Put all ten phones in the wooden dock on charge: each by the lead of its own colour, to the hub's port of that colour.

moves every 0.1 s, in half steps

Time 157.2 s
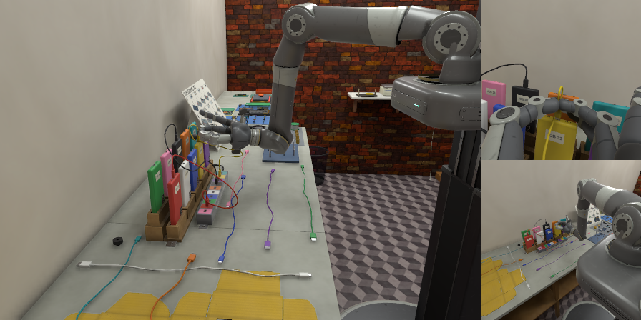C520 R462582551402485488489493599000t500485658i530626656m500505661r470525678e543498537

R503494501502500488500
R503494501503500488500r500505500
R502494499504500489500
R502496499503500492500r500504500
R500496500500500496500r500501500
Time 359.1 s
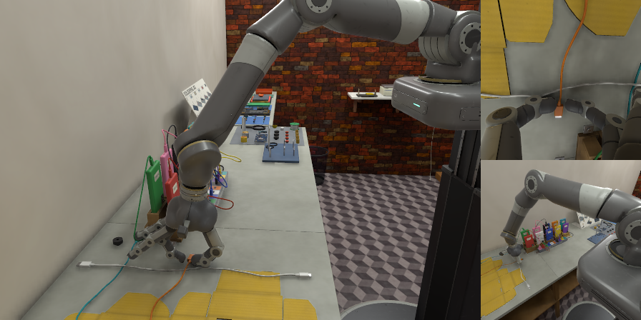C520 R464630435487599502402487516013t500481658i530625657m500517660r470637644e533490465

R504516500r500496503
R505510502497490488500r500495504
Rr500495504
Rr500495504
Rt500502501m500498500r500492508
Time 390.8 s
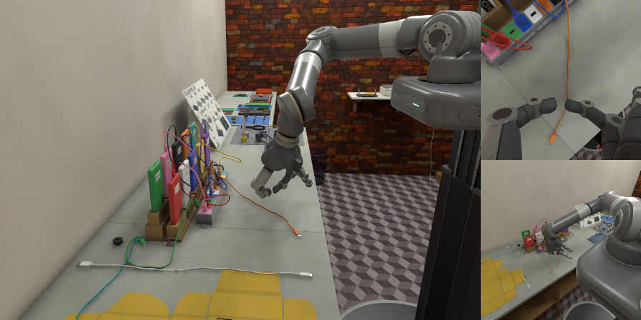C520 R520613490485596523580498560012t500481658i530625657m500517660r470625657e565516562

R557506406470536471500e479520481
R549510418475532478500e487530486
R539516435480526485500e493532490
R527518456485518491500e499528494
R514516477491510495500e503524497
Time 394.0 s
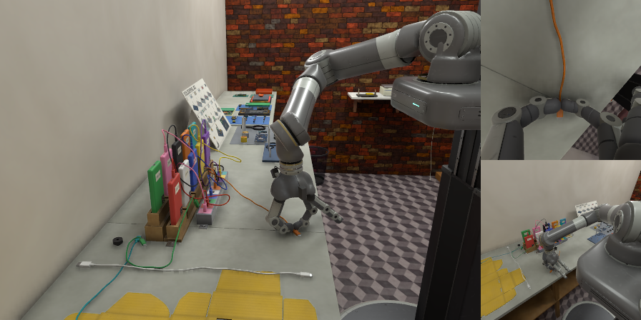C520 R532631473507600502593493536000t500488657i530624658m500509660r470624658e565534558

Rt500502499i500494505r500495504
Rr500496504
Ri500497502r500496503
Ri500498502
Rm500494497r500499500
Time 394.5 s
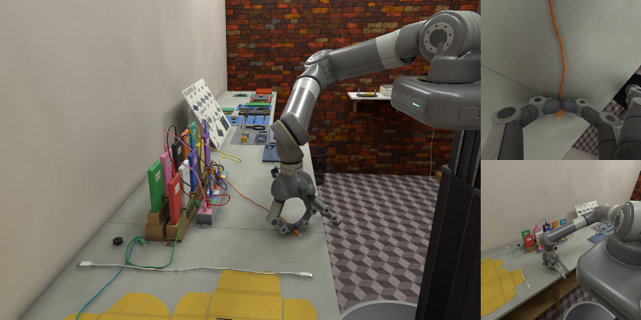C520 R532631473507600502593493536000t500487657i530617663m500508660r470616664e565534558

Rt500503499i500498502m500493497r500498501
hold
R500496500t500504498i500499501m500492495r500497503
R500488500t500505498i500499500m500491495r500497503
R500480500r500496503
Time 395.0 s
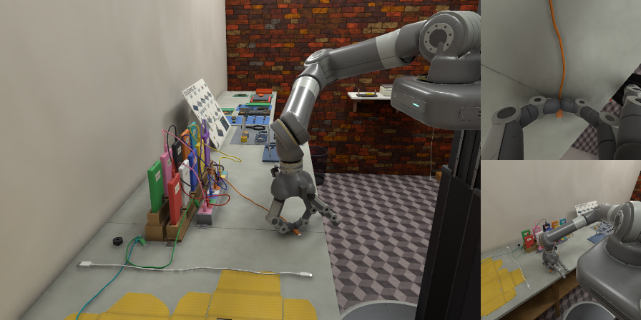C520 R532630473507600502593493536000t500487657i530616665m500508660r470615665e565532558

R500474500t500506497i500499500m500490494e497484503
R500474500i500492505r500495503e499488503
R500480500r500492505
R500490500i500492505r500492505
Ri500492505r500492505
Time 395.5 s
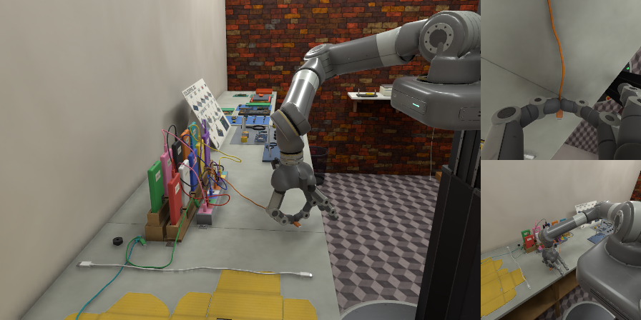C520 R532625473507600502593493536000t500487657i530607670m500508660r470606671e564529559

R500500500i500492505r500493504
Ri500492504
Ri500509495r500509494
Ri500513492r500513492
Rr500513492
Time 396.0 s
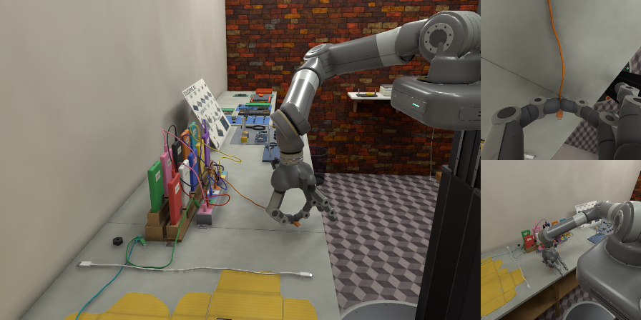C520 R532624473507600502593493536000t500487657i530608670m500508660r470607670e564529559

Ri500512491r500513491
Ri500512491r500512491
Ri500512490r500511491
Ri500508493r500508493
hold
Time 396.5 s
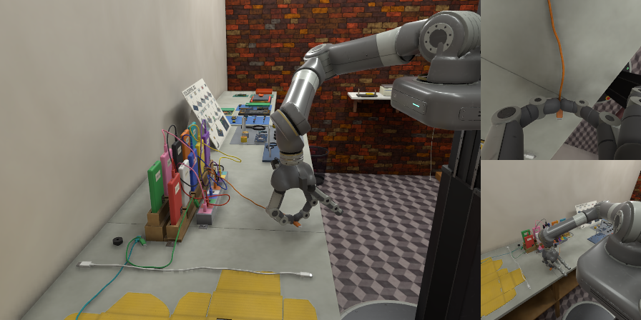C520 R532625473507600502593493536000t500487657i530623658m500508660r470624658e564529559

hold
hold
R499492503503500501500
R497480508
R492462523509496505500e493456505
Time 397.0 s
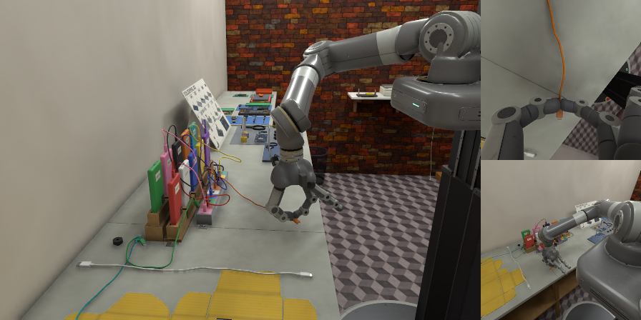C520 R532622474506600504593493536000t500487657i530623658m500508660r470626656e564526559

R488444542517492508500e492436506
R481430563525486509500e492418506
R475424578532484513500e493404503
R473422584535482515500e498402501
R471422584536480517500e504406498
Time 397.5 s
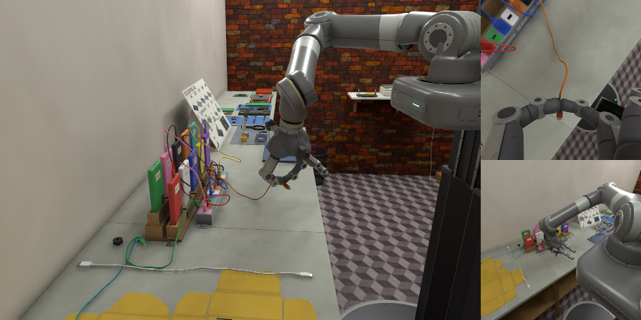C520 R525602494491595529588494547000t500487657i530623658m500508660r470626656e563504561

R467424586534480518500e516412502
R463428586535478520500e521426504
R458430584536476524500e525442507
R450432580535474526500e532454513
R443438579535472526500e537472519
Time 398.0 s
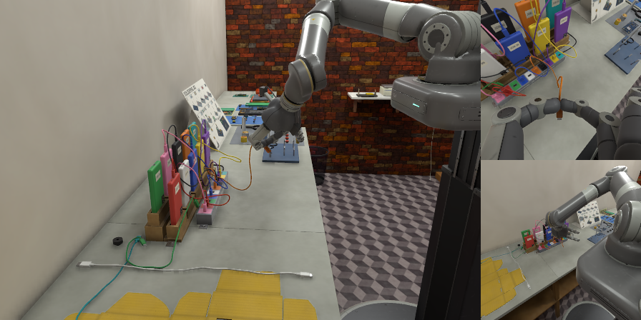C520 R513582517463577552576493565000t500487657i530623658m500508660r470626656e570486564

R435442576534470529500e542490526
R430450570531470530500e549506533
R427456564529470531500e548510531
R422464557526468535500e533476512
R417468551523466534500e507434482
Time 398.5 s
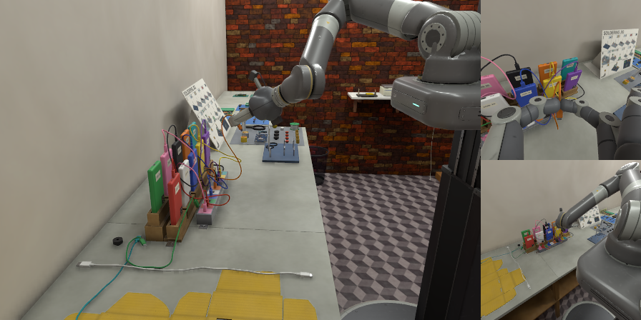C520 R492568536429546553557493582000t500487658i530623658m500508660r470626656e582483570

R413472546521466534500e487422464
R410476543517466534500e473438457
R408480544515464535500e465458459
R402482545515462535500e455480461
R399488539512462534500e459518481
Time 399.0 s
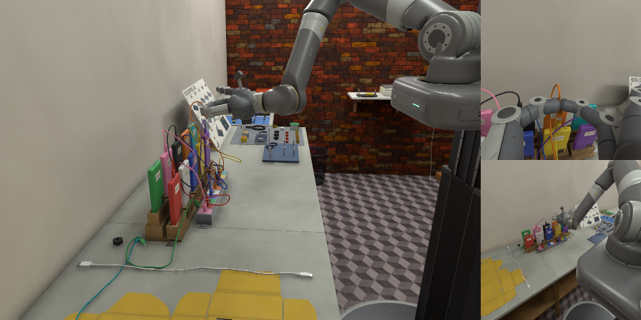C520 R465561547405511530529492595000t500487658i530623658m500507660r470626656e574469559

R413502531508468529500e468554503
R435520526505476522500
R458534514503486512500
R476540504502494506500
R487532501
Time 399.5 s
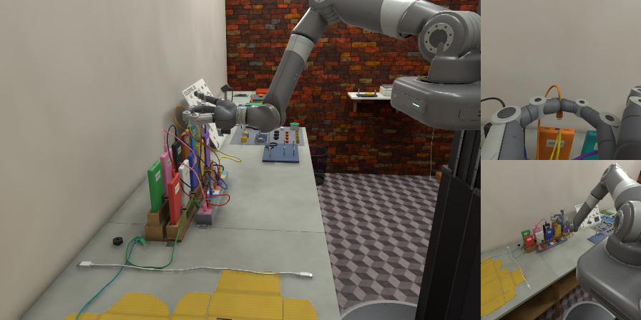C520 R451567551401496515515491598000t500487658i530623658m500507660r470626656e567484560

R494520502
R498510501
hold
hold
hold
hold
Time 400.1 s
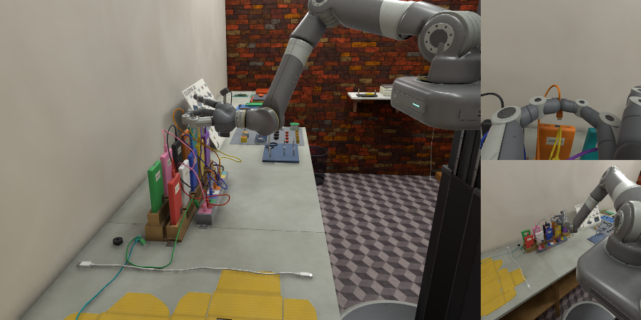C520 R451569551401496515516491598000t500487658i530623658m500507660r470626656e566487560

R500504500
R499508498498500501500
R499512498
R500512500
R500510500
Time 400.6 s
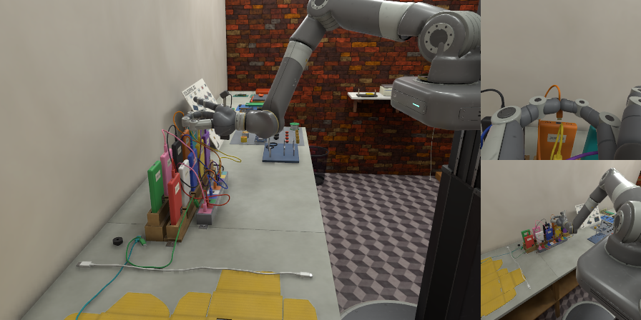C520 R451571551401496515516492598000t500487658i530624658m500507660r470626656e566489561

R500510500
R500512500
R498512501
R496510502
R496510502
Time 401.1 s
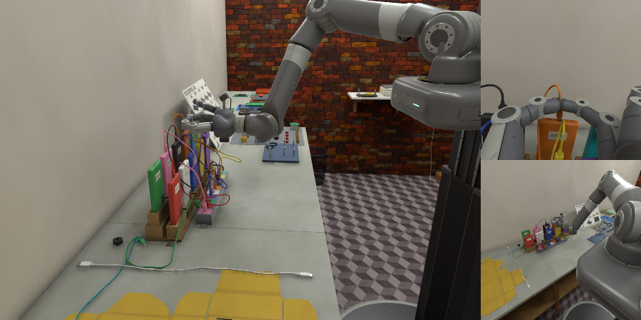C520 R450573551401496515516491598000t500487658i530624658m500508660r470625656e565491560

R500510504
R503510507
R503512507
R501514508496500502500i500505496
R501516506
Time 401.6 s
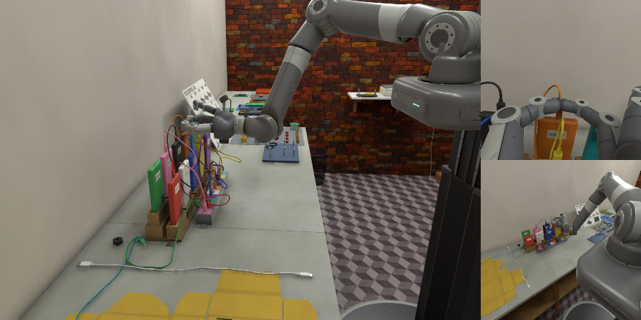C520 R450574552401495515515491598000t500487658i530625656m500507660r470625656e565493561

R502518506i500503497
R502520504i500501500
R503520503
R503522503497500499500
hold
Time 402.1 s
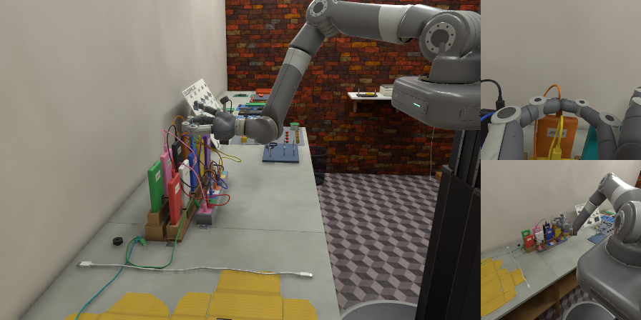C520 R450575552401494515515491598000t500487658i530626656m500508660r470625656e565494561

R499502503497500499500
hold
hold
hold
hold
hold
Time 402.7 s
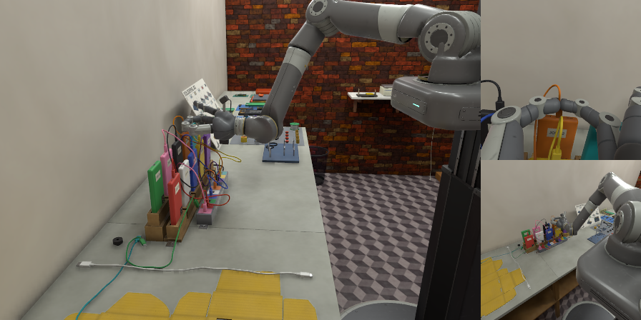C520 R450575552401495515515491598000t500487658i530625656m500507660r470625656e565493561

hold
hold
hold
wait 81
Rt500501500i500499500m500494496r500499501
Rt500492500m500512500
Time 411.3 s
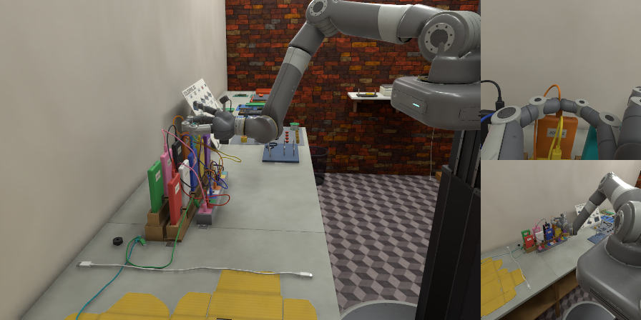C520 R450575552401495515515491599000t500487658i530623658m500507660r470625657e565493561

R503502501t500489500i500501499m500515500
Rt500488500i500503497m500516500
Rt500495500i500503497m500506500
Rt500499500i500504496m500500501
Rt500502500i500503497m500497500
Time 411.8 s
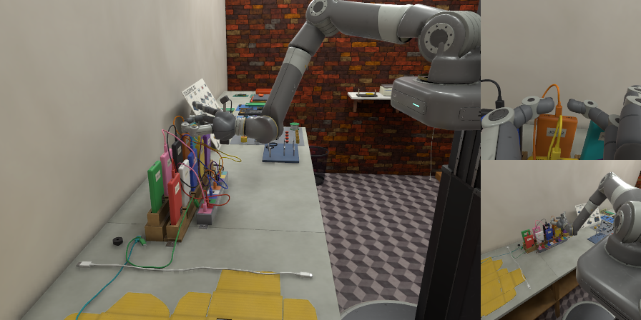C520 R450575552401495515515491598020t500477658i530620661m500521660r470624658e565493561

R500500500i500503497r500501499
R500498500i500503497
R506496499
R516494497i500503497r500501499
R533488497
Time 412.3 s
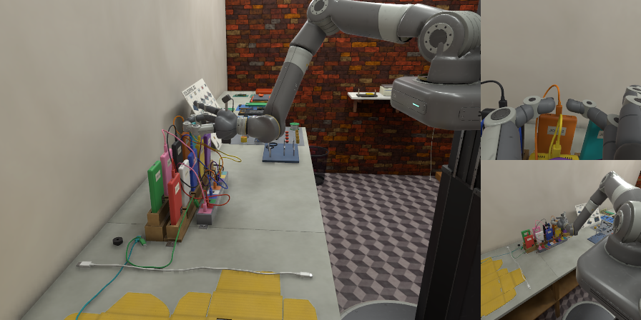C520 R453574551401495514515492599017t500478658i530619662m500519660r470624658e566492562

R550480494i500503497
R566466491i500506494r500502498
R578452488i500507494r500501499
R578446479502498495500e544426505
R569448464506494489500r500500501e531410487
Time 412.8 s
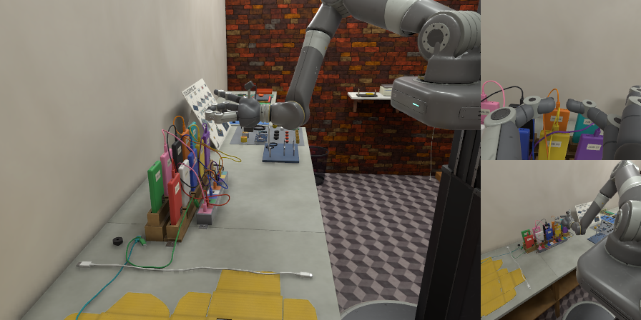C520 R472563548401499514514490599017t500478658i530623659m500519660r470625656e577480566

R549462437513490479500e510402463
R533482414521486467500e489394433
R517498397526484460500e468392405
R507506384529484457500e462396386
R502510379531486456500
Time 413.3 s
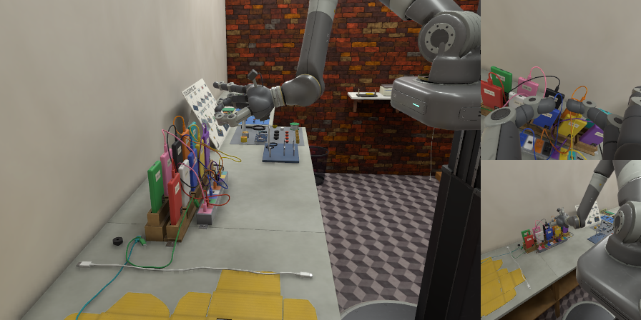C520 R479561521405529504494467594017t500478658i530624657m500519660r470624658e573452546

R504512378534488457500
R505510380535490461500e477440392
R503510385532492464500e485468424
R502514393530494468500e478486440
R502514399529494472500e472500445
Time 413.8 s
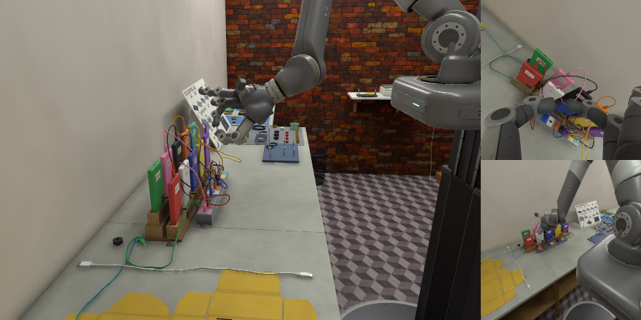C520 R480566490418557511472445579017t500478658i530624657m500519660r470624658e566439521

R501516402528494475500e467500429
R500518400528494475500e464500407
R499518396529494477500e465504398
R497522392528492475500e464514402
R496526389525488472500e465522413
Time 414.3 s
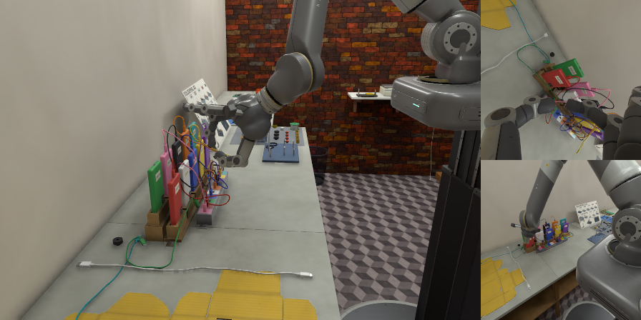C520 R480571461432570522453435560017t500478658i530624657m500519660r470624658e556441497

R491528393521482467500e468530435
R488532401515476463500e466538462
R484532418509472459500e459552505
R481530436503470457500e449572548
R478528455499470457500e447594573
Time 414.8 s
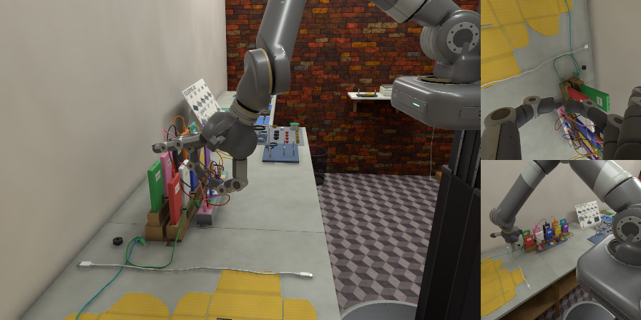C520 R477580437457589517420454538017t500478658i530624657m500519660r470624658e545454491

R477526471496470456500e452598566
R474528481496470456500
R467536490497472458500
R460550502498476464500
R449566513497482477500
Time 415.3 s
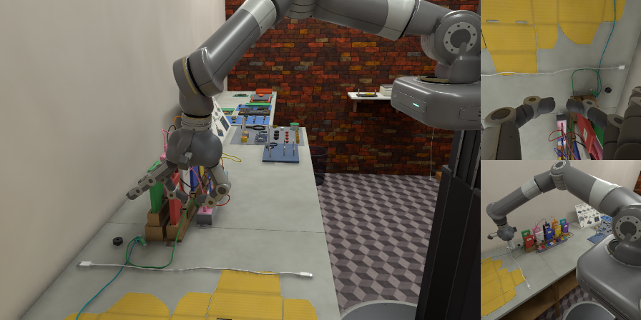C520 R468591434491599507402489515017t500478658i530624657m500519660r470624658e533481499

R440578524499490487500
R439586531500496496500
R441588530
R453580527
R469564518
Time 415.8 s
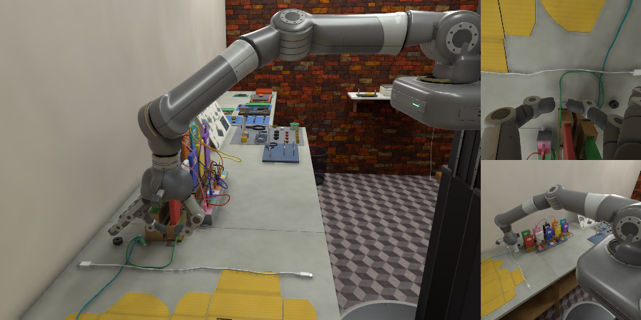C520 R454614441496600507401495512017t500478658i530624657m500519660r470624658e529505493

R483542507
R493522503
hold
hold
hold
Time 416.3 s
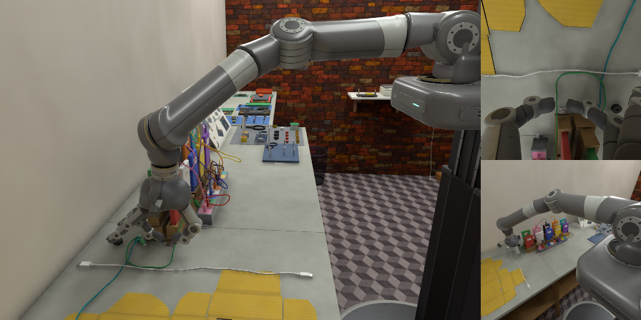C520 R452619441494600507401493512017t500478658i530624657m500519660r470624658e529510491

hold
R502512499
R506526499
R508538499
R508542499502498499500
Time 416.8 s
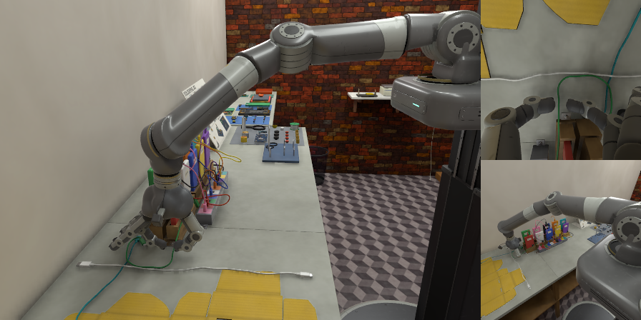C520 R454625441494600507401493512017t500478658i530624657m500519660r470624658e529513490

R506538499
R503528501
R501520502
R498512501
R500506500
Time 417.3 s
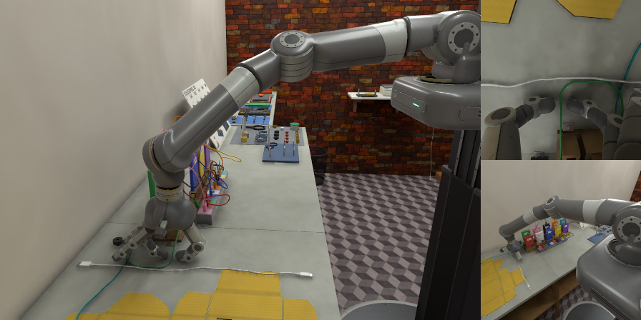C520 R454631441494600508401493512017t500479657i530624657m500519660r470624658e529518488

hold
R500504500
hold
Rt500503501m500496500
Rt500504501m500495500
hold
Rt500504500m500495500
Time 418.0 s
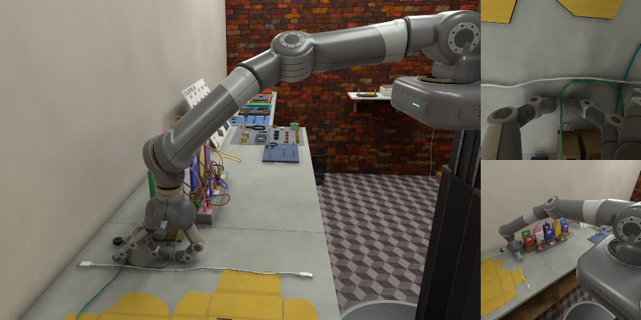C520 R454631441494600508401493512010t500482657i530624657m500515660r470624658e529518488

Rm500495500
Rt500503500m500495500
Rt500503501m500495500
Rt500503501m500495500
Rt500503501m500495500
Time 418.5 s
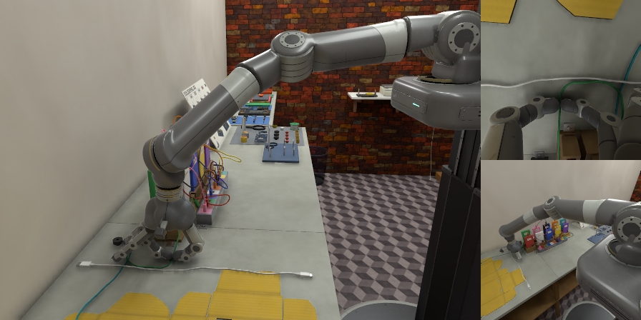C520 R454631441494600508401493512000t500486657i530624657m500509660r470624658e529518488

Rt500504501m500495500
Rt500504500m500494499
Rt500500499m500498499
Rt500505497i500498501m500490494r500499501
Rt500511493i500495504m500482488r500495504
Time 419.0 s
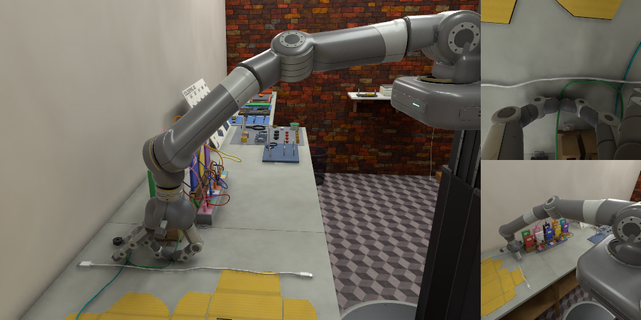C520 R454631441494600508401493512000t500486658i530624658m500507661r470624658e529518488

Rt500515491i500492507m500477483r500491507
Ri500492506m500478484r500491507
Ri500494504r500492506
Ri500494504r500492505
Ri500492505r500492505
